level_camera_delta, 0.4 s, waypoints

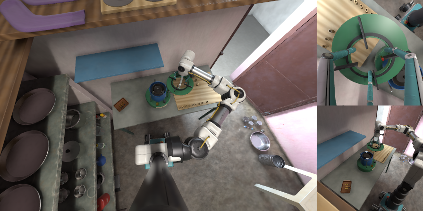R 193 834 547, 1 100 1, -96 1 -27, 101, tips 0 -58 200, 49 29 201, -48 28 201. Base. Camera 1079, 0 93 36, 100 1 0

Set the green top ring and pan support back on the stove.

R396477463499500500574t500466495i548527487m452531486 B500500500
